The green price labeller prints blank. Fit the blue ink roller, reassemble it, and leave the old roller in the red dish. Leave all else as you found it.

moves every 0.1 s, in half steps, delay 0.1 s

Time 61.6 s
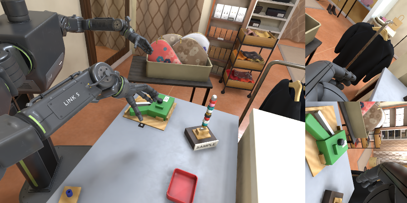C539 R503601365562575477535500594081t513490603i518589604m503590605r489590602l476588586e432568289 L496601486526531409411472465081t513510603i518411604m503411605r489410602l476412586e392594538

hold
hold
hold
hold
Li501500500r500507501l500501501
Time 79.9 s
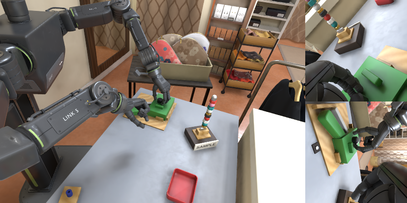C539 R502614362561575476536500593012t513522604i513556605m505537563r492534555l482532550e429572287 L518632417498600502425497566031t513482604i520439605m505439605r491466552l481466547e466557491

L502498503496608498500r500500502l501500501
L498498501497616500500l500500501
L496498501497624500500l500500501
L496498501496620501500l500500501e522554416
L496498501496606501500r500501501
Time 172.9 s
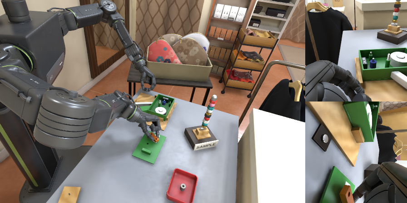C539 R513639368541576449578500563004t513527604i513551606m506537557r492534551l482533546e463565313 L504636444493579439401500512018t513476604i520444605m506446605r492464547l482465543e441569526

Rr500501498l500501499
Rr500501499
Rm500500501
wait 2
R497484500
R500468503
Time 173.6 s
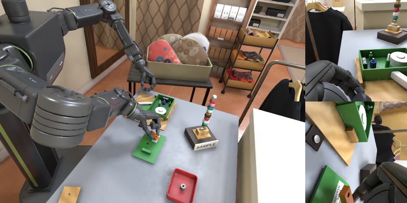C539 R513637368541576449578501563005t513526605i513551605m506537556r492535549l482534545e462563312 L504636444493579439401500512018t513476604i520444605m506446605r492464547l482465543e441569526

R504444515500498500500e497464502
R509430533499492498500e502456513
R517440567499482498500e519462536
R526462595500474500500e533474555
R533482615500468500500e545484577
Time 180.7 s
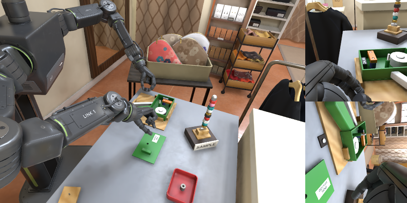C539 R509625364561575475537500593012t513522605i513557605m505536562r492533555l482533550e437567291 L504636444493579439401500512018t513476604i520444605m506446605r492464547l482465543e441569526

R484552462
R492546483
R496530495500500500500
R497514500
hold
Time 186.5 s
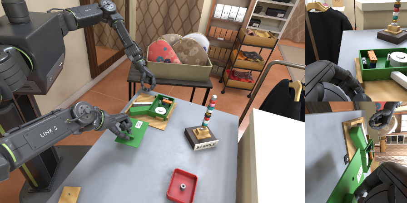C539 R489628358562575479531500595001t512531604i513551605m506538553r492535547l482535543e417574284 L504636444493579439401500512018t513476604i520444605m506446605r492464547l482465543e441569526

R498498501
hold
R505494506
R515488514
R533478531
R551468549
R567466573
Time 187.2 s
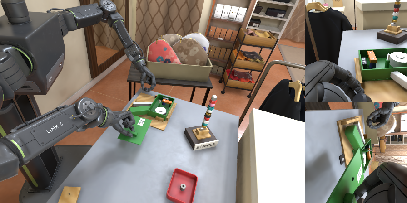C539 R492626361562575479531500595001t512531604i513551605m506538553r492535547l482535543e421573285 L503636444493579439401500512018t513476604i520444605m506446605r492464547l482465543e441569526

R571468595503502500500
R568476611503504498500
R564484622503506498500
R558490629503506498500
R558492631505506496500t503512496r500501500e618496614
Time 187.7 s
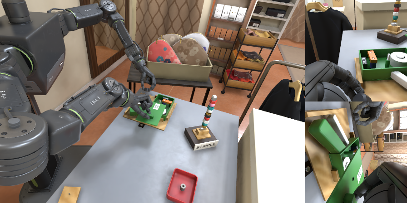C539 R507621381562576478534499594001t512531604i513551605m506538553r492535547l482535543e447568298 L504636444493579439401500512018t513476604i520444605m506446605r492464547l482465543e441569526

R553500625505506496500e600500615
R546510613
R535522587503502498500
R519532553
R508532524
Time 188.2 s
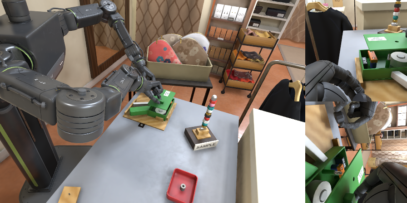C539 R516622403562575478537497593001t513531604i513551605m506538553r492536547l482535543e467568320 L504636444493579439401500512018t513476604i520444605m506446605r492464547l482465543e441569526

R502520506502500499500
hold
R497502500
R497500500
hold
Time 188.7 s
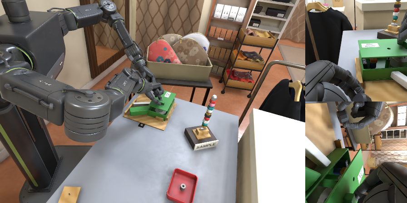C539 R518626406562575478537496593001t513531604i513551605m506538553r492536547l482535543e469572323 L504636444493579439401500512018t513476604i520444605m506446605r492464547l482465543e441569526

hold
Lt500489497m499503499
R498498497
hold
hold
hold
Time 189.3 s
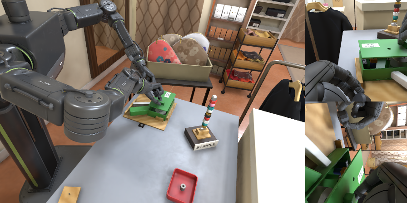C539 R518626406562575478537496593001t513531604i513551605m506538553r492536547l482535543e469572323 L504636444493579439401500512018t512476604i520444605m505445605r492464547l482465543e441569526

R496506498 Lt502490498
R495510496497500500500
R495512496
R496510498
R497508500
R497508500 Lt503489497
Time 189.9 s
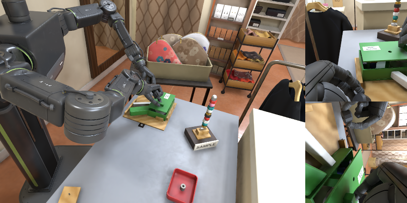C539 R517628406562575477537497593001t513531604i513551605m506538553r492536547l482535543e469573323 L504636444493579439401500512018t512476604i520445605m505445605r492464547l482465543e441569526

R497508500
R497508500
hold
hold
hold
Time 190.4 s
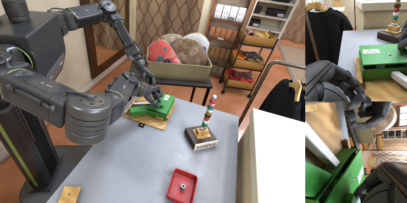C539 R517630406562575477537498593001t513531604i513551605m506538553r492536547l482535543e469574323 L504636444493579439401500512018t513476604i520445605m505446605r492464547l482465543e441569526

hold
R499502498
R499504498
R499508498
R497508500497498500500
R497510500496498501500
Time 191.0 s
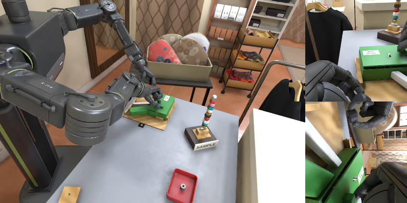C539 R517631406562575477537498593001t513531604i513551605m506538553r492536547l482535543e469575323 L504636444493579439401500512018t513476604i520445605m505446605r492464547l482465543e441569526

R497510500494498502500
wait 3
R499502498t501509497i502492498
Rt500503499i500497499
Rt500499500i500501500
Rt500499500
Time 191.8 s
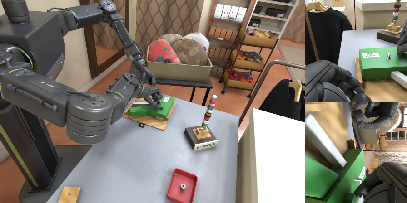C539 R517633406562575476536501593002t513530604i513552605m506538553r492536547l482535543e470575324 L503636444493579439401500512018t513476604i520445605m505446605r492464547l482465543e441569526

Rt501498500i500502500
Rt501498500i500502500
Rt501492500i500506500m500500501r500499501l500500501
R499500498t501490500i500508500m500499504r500498503l500500502
Rt501490500i500509500m500499503r500499505l501498504
Rt501492500i500507500m500499506r500499503l500499503
R499498498m500500505r500500502l501498503 L497496500
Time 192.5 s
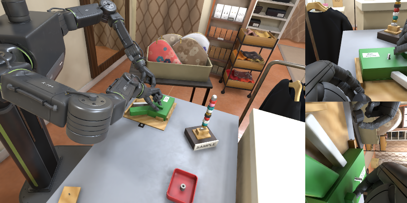C539 R517633406562575476536501593012t512523604i513558605m506537555r492534549l481535544e470575324 L504636444493579439401500512018t513476604i520445605m505446605r492464547l482465543e441569526

R499486498t500499500i500500501m500500505r500500504l500499504 L497484500
R498468497t500507500i500496500l501499503e500476497 L499468498
R494444485t501512498i501491498m500500499r500500501l500501500e492460483 L501444494e501476494
R488430467503500500500t501514497i501489497m500500497r500500498l501500498e478452464 L503426490e496450498
R478438434506500498500t500498501i500502501m500500501r500500501l500500501e456464431 L504428482506494501500e504454489
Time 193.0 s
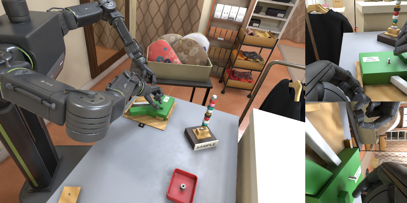C539 R517629405562575476536501593011t513523604i513558605m506536561r492534555l482533550e470572323 L504632444493579439401500512018t513476604i520445605m505446605r492464547l482465543e441566526

R471456404508500497500t500498501i500501501m500500502r500500501l500500501 L508442477511486504500e516464481
R464472382510500497500t499492502i499504502r500500502 L510462470518476507500e526478475
R461480374512502496500 L511474467522468509500
R459484371512502496500 L512484466524464509500
R458486374510502497500 L514488465526464508500
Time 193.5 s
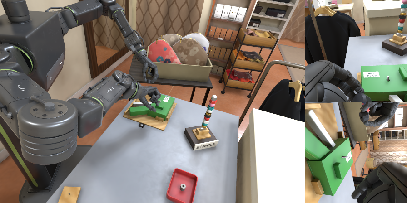C539 R512619387563575480536495593012t513523604i513558605m506536562r492534555l482533550e455567304 L506621439496583445400496500018t513476604i520445605m505446605r492464547l482465543e444559523

R462486381510502497500 L517492462526464508500t501488497i498509497m501504499
R467486395509502498500 L519494461526462508500t501486496i498510497
R475490419507502500500 L517498460527462510500t502484495i498511496m500505498
R483494443504500499500 L519498461526462508500t503483495m500506498
R489496468 L517498460526464508500e552470396
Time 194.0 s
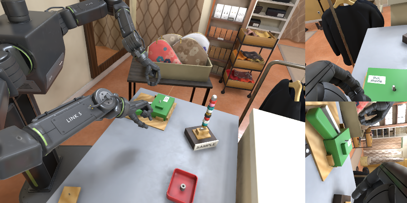C539 R504617363564575485537487592013t512521605i513558606m506536562r492534555l482533550e429570287 L510620432503592461404492472018t512476604i519445605m505446605r492464547l482465543e456554509

L520498460526464508500t502489497i499508498m500503499e545464387
L519498458527464510500e539466381
L519498461527462510500e532470376
R498498501 L517496460527462510500e524474372
L519496461526464508500e515474369
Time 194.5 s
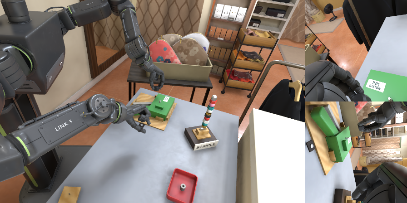C539 R503616359565575486536486592013t512521605i513558606m506536562r492534555l482533550e424571285 L514620424504598480416493447018t513476604i519445605m505446605r492464547l482465543e465547486

L517500462526464508500t502487497i499509497m500504499e509486368
L517504465523466508500t502488497e506502378
L511514474516474505500t502486496i499510497
L507522482510486503500t502484495m500505498
L502518493t502483495i499511497m500506498
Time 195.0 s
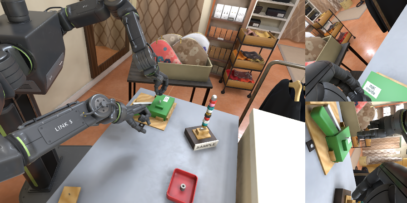C539 R503616359565575486536486592013t512521605i513558606m506536562r492534555l482533550e424571285 L518621417500600498432499427018t512476604i519445605m505446605r492464547l482465543e467545461

Lt502486496i499509497m500504498
Lt502489497i499508497m500503499
hold
hold
hold
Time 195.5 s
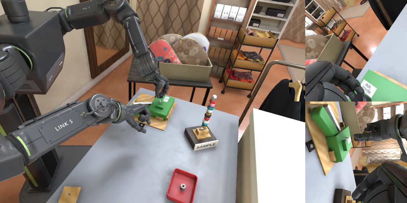C539 R503616359565575486536486592013t512521605i513558606m506536562r492534555l482533550e424571285 L519623416500600500434500425018t512476604i520445605m505446605r492464547l482465543e468547458

hold
R498498504 L496500505
hold
hold
hold
hold
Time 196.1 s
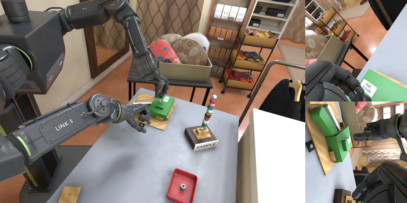C539 R503616360565575486536486592013t512521605i513558606m506536562r492534555l482533550e424571286 L518623416500600500434500425018t512476604i520445605m505446605r492464547l482465543e468547458

L500508503501500502500
L500516503
L500524503502500503500
L500524503502500503500
L500520503
L498514504
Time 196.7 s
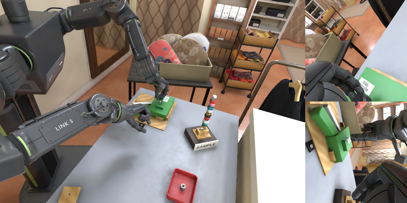C539 R503616360565575486536486592013t512521605i513558606m506536562r492534555l482533550e424571286 L519627417498600501434500425018t512476604i520445605m505446605r492464547l482465543e469549457

L497510502
L497508502
hold
hold
hold
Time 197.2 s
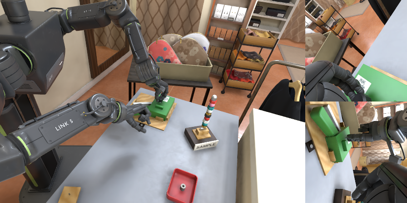C539 R503616360565575486536486592013t512521605i513558606m506536562r492534555l482533550e424571286 L519629417498600502434500425018t513476604i520445605m505446605r492464547l482465543e469551457

hold
L497504502498500497500e503510508
L497508502496500495500e506516511
L497508502
hold
hold
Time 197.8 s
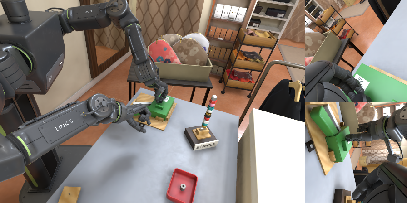C539 R503616360565575486536486592013t512521605i513558606m506536562r492534555l482533550e424571286 L519631417499600501434500425018t513476604i520445605m505446605r492464547l482465543e470553458

hold
L498502501500508500500
L498500501500520500500t503488497i498509498m500504499
L498500501499542498500t503486496i498510497m500505498
L498500501499564498500t503484495i498511497
